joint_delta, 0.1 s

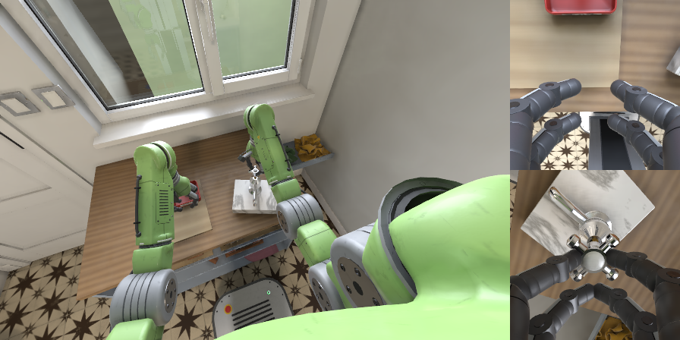R joints -1 -1 65 51 113 156 90, 537 -186 192, -1 0 -100, 91 41 -1, 19, tips 19 -18 146, 18 17 146, -18 4 146, -18 -7 146. L joints -11 -21 83 52 117 151 -141, 475 118 190, 0 0 -100, 0 -100 0, 26, tips 18 21 147, 18 -21 147, -18 -21 147, -18 21 147. Torso joints 769. Base. Camera 105 -24 807, 56 -19 -81, -32 -95 0

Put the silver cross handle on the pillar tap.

R501500489512513488495486t500510496i500484494m500483491r500516492 L500500500500500500500501t500500500i500500501m500500500r500500500 B500500500
